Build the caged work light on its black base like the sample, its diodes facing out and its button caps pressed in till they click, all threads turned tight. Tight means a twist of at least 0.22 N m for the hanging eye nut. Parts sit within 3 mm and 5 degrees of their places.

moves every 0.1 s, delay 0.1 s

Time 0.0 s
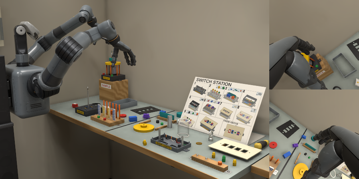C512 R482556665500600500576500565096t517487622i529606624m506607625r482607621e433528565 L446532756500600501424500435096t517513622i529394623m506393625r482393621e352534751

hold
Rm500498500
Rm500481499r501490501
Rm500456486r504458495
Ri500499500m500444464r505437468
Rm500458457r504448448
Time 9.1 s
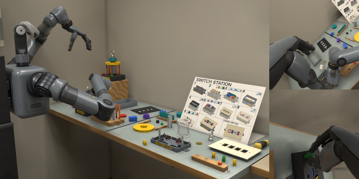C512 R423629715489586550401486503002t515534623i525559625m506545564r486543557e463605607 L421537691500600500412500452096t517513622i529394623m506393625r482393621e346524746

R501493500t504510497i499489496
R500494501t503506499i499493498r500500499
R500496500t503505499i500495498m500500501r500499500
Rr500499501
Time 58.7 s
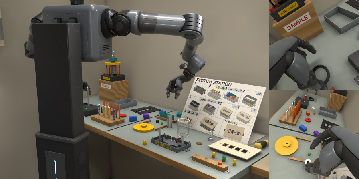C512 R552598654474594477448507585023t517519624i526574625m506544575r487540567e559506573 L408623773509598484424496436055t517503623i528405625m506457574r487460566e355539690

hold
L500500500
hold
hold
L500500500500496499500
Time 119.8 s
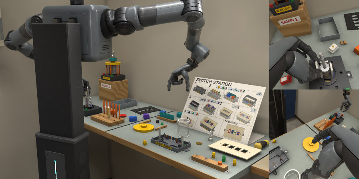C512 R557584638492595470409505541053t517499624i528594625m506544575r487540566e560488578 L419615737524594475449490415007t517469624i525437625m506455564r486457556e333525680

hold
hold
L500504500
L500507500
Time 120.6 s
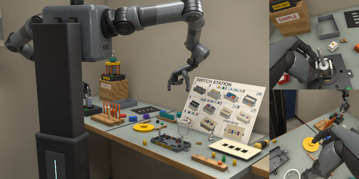C512 R557584638492595470409505541053t517499624i528594625m506544575r487540566e560488578 L419619737524594475449490415008t517470623i525437625m506455564r486457556e334527680

Lt500501500
Lt500502500i500498500
Lt500502500i500498500
Lt500503500i500497500
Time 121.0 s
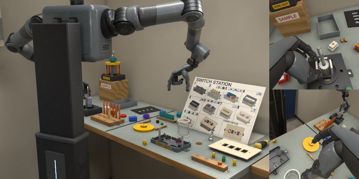C512 R557584638492595470409505541053t517499624i528594625m506544575r487540566e560488578 L419620737524594475449490415011t516472623i525435625m506455564r486457556e334527679

Li500498500m500501502r500501502
Lm500501506r500501505
Lm500502507r500501505
L500498500m500501507r500501505
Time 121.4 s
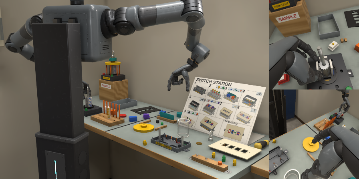C512 R557584638492595470409505541053t517499624i528594625m506544575r487540566e560488578 L419620737524594475449490415014t516474623i525433625m506456568r487458560e334527679

L500490500500499499500m500500505r500501505
L500479500500498499500t500501500i500499500r500501505
L500466499500493500500m500500502
L500456499500488500500
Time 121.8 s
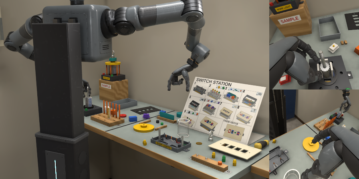C512 R557584638492595470409505541053t517499624i528594625m506544575r487540566e560488578 L419613737525594476452490413014t516475623i525432625m506456574r487460566e331523678

L501457497500486499500m500500501e488482491
L506463494499485499500
L514476489499484499500
L521489484499483500500
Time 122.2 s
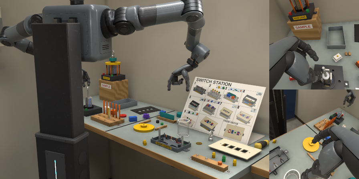C512 R556584637492595470409505541053t517499624i528594625m506544575r487540566e560488578 L421595735531593482472490404015t516475623i525432625m506456575r487460567e327520674

L526496481500482499500
L529499479500482499500
L529500478500482499500
L529500478500482499500e525540497
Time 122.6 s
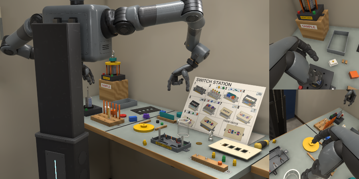C512 R556584638492595470409505541053t517499624i528594625m506544575r487540566e560488578 L433594727536593490499490400015t516475623i525432625m506456575r487460567e334537670

L527503476499482499500e529538497
L525505475499482499500e531536494
L523507474500482499500
L521509473500482500500
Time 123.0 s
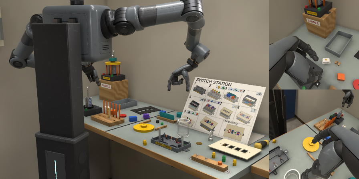C512 R557584638492595470409505541053t517499624i528594625m506544575r487540566e560488578 L445595717539592501526490404015t516475623i525432625m506456575r487460567e347554667

L518512470500482500500
L516514468500482499500
L513516467500482499500
L512518467500482500500e529519480
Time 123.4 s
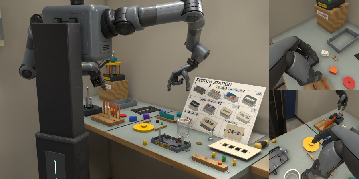C512 R557584638492595470409505541053t517499624i528594625m506544575r487540566e560488578 L453600704539591512551489415015t516475623i525432625m506456575r487460567e361565659

L512519466500482500500
L511518466500482500500e529516468
L510517468501483499500e529514456
L510515471501485500500e528510454
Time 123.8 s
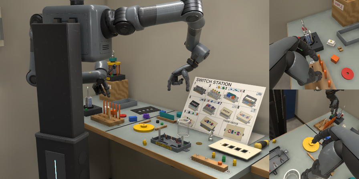C512 R557584638492595470409505541053t517499624i528594625m506544575r487540566e560488578 L458608690534591523573490432015t516475623i525432625m506456575r487460567e374572645

L507512478500489500500e521505468
L504508486500493500500
L501504494500496500500
hold
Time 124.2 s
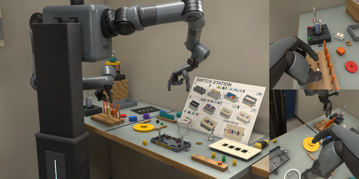C512 R557585637492595470409505541053t517499624i528594625m506544575r487540566e560488578 L461612681531591529582490444015t516475623i525432625m506456575r487460567e381574636

hold
L500500500
L500501499
L500508500500501500500
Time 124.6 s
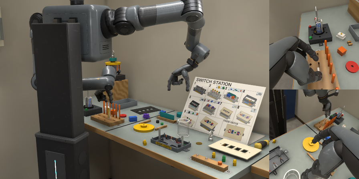C512 R556584638492595470409505541053t517499624i528594625m506544575r487540566e560488578 L461613681531591529583490444015t516475623i525432625m506456575r487460567e381574635

L499515501500502500500
L499518501500502500500
L499517500500502500500
L499514500
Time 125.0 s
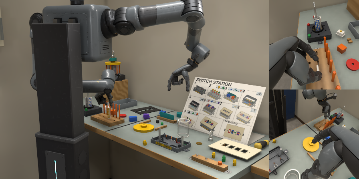C512 R557584638492595470409505541053t517499624i528594625m506544575r487540566e560488578 L461619682531591528581490442015t516475623i525432625m506456575r487460567e380574636

L499511500
L500506499
hold
hold
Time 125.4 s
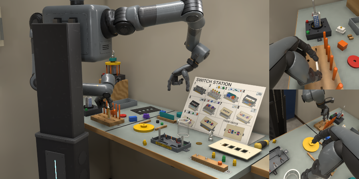C512 R557584638492595470409505541053t517499624i528594625m506544575r487540566e560488578 L461623681531591528581490442015t516475623i525432625m506456575r487460567e380574635

Lt501497500i500503500
Lt500495500i499505500
hold
Lt500496500i500505500
Lt500501500i500501500
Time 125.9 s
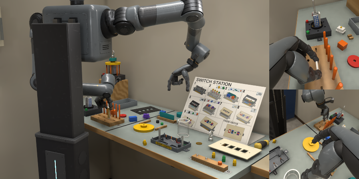C512 R557584638492595470409505541053t517499624i528594625m506544575r487540566e560488578 L461623681531591528581490442009t516471624i525436625m506456575r487460567e380574635

Lt501496499i500505498m500500499r500500499
Lt501491498i499509497m500500497r500500497
Lt502486496i499512496
L500498501m500500497r500500497
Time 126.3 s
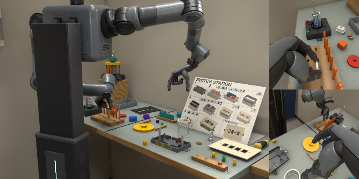C512 R557584638492595470409505541053t517499624i528594625m506544575r487540566e560488578 L461623681531591528581490442007t516471623i525438624m506456573r487460565e380574635

L500491501i499512496m500500497r500500497
L499484501m500500497r500500497e498500503
L496483503m500500497r500500497e495499504
L491485508m500500497r500500497e492499501
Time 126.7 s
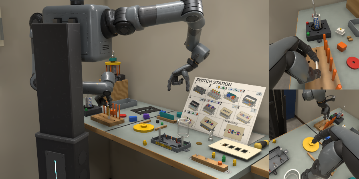C512 R557585638492595470409505541053t517499624i528594625m506544575r487540566e560488578 L460618682531591528581490442006t516469623i525438625m506456569r487460561e379574636

L481487518e487498490
L471489527500499500500m500500497r500499498e484497481
L465490531e479496488
L463490533e475495501
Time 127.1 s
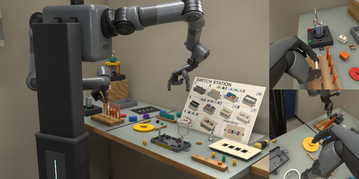C512 R557585638492595470409505541053t517499624i528594625m506544575r487540566e560488578 L451613691532591528581489442006t516469623i525438625m506456566r487459558e372572632

L462491535m500499498r500499499e474494507
L462493535500499500500e475493508
L463495534e477492508
L463497534501499500500e478491507
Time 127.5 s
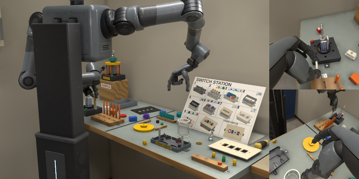C512 R556584638492595470409505541053t517499624i528594625m506544575r487540566e560488578 L434609706532591528581489443007t516469623i525438625m506455564r487458557e361569635

L464498533e479491507
L466499532e482492508
L474501529500499500500e489494510
L484502526
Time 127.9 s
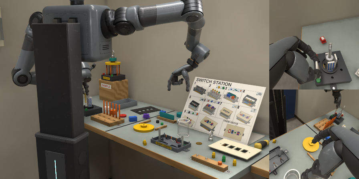C512 R556584637492595470409505541053t517499624i528594625m506544575r487540566e560488578 L419609720531591528582489444007t516469623i525438625m506455564r487458557e353566638

L496503519
L504502512
L505501505
L502500501
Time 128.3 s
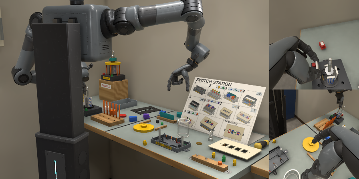C512 R557584638492595470409505541053t517499624i528594625m506544575r487540566e560488578 L418610728531591528582489444007t516469623i525438625m506455564r487458557e355566642

hold
hold
hold
hold
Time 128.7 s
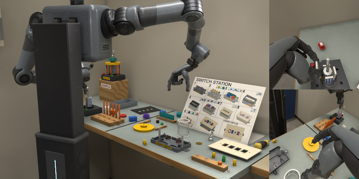C512 R556584638492595470409505541053t517499624i528594625m506544575r487540566e560488578 L418610728531591528582489444007t516469623i525438625m506455564r487458557e355566642

L504505500501498500500
L508509501501496500500
L507510501
L503509500500498500500
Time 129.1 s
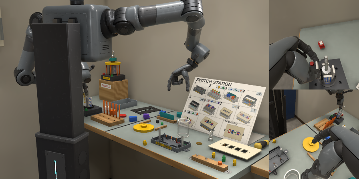C512 R557584638492595470409505541053t517499624i528594625m506544575r487540566e560488578 L420612728530590530584490447007t516469623i525438625m506455564r487458557e358568642

L501507500
L500505500
L500504500t504489497r500499499
L500504500
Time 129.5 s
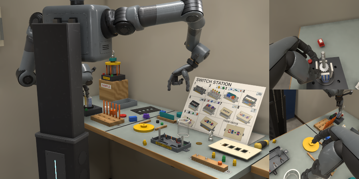C512 R556584638492595470409505541053t517499624i528594625m506544575r487540566e560488578 L421615728530590531585490448007t516469623i525438625m506455564r487458557e359568642

hold
L500501500
hold
hold
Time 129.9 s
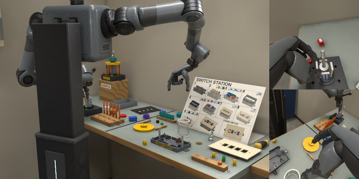C512 R557584638492595470409505541053t517499624i528594625m506544575r487540566e560488578 L421616728530590531585490448007t517470623i525438625m506455564r486457556e359568642

L500503499
L500506500
L500507500
L500506500t502491498i499509497
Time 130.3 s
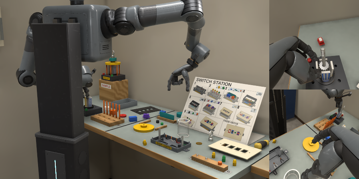C512 R557584638492595470409505541053t517499624i528594625m506544575r487540566e560488578 L421618728530590531585490448007t517470623i525438625m506455564r486457556e359568642

L499504500t501497499i500503499
Lt500501500i500499500
Lt500501500i500499500
Lt500502500i500498500
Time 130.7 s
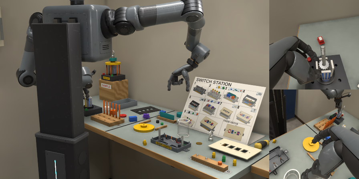C512 R557584638492595470409505541053t517499624i528594625m506544575r487540566e560488578 L420619728530590531585490448010t516471623i525436625m506455564r486457556e359568642

Lt500502500i500498500
hold
Lm500500502r500501502
L500498500t500502500i500499500m500501505r500501505
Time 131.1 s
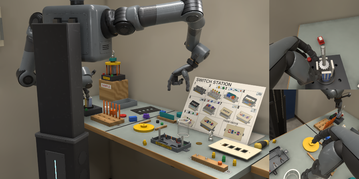C512 R557584638492595470409505541053t517499624i528594625m506544575r487540566e560488578 L420619728530590531585490448012t516473623i525434625m506455564r486457557e359568642

L500490500500501500500i500499500m500502507r500501505e495498503
L500479500500503500500t500503500i500497500m500501507r500501505e492496503
L500464500500509500500t501508500i501492500m500500506r500501505e486493504
L501454500499516501500t500513500i501487500r500501504e481490507
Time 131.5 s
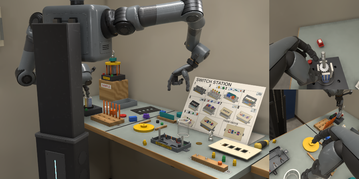C512 R557585638492595470409505541053t517499624i528594625m506544575r487540566e560488578 L421610728532590529581490442017t516477623i526430625m506457572r487459563e355567643

L505453500499520502500t500515500i501486500r500501503e481488511
L511458499500521501500i501490500m500500501e484488513
L519469496500522501500r500500501e489491514
L526481494499523502500e494493516
